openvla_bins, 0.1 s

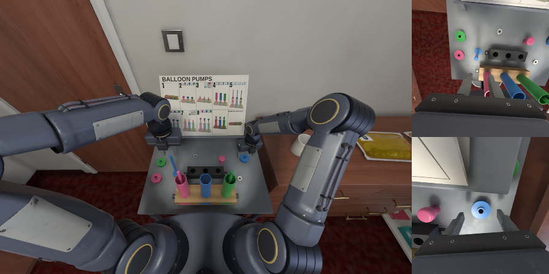R 220 97 811, 0 63 78, 98 -14 11, 76. L -142 60 570, 0 63 78, 100 0 0, 36. Base. Camera 743, 0 -63 -78

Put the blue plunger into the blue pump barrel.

128 128 128 128 128 128 175 125 129 139 128 128 128 83 128 128 128
